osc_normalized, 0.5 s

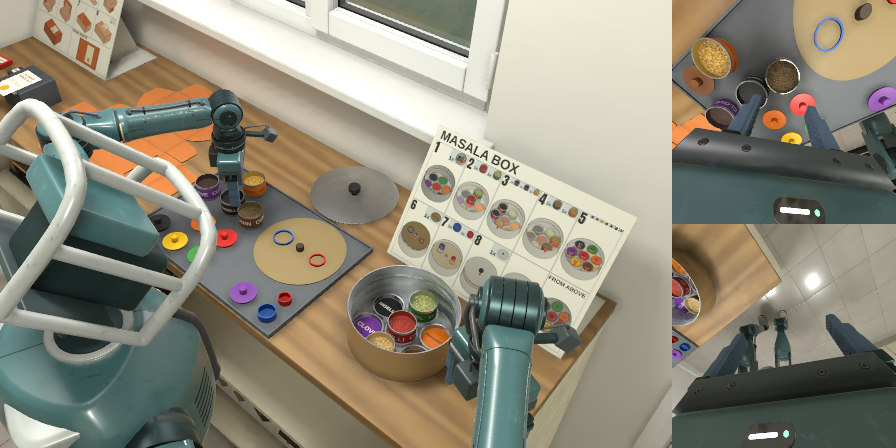R 442 -237 290, 0 0 -100, 0 -100 0, 110. L 360 518 111, 0 -1 -100, -40 -92 1, 62. Base. Camera 86 -553 1035, 31 65 -69, 90 -43 0

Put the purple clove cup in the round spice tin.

[0.000, 0.000, 0.000, 0.000, 0.000, 0.000, -1.00, -0.169, 0.680, -0.131, 0.000, -0.001, -0.304, -0.12, 0.000, 0.000, 0.000]
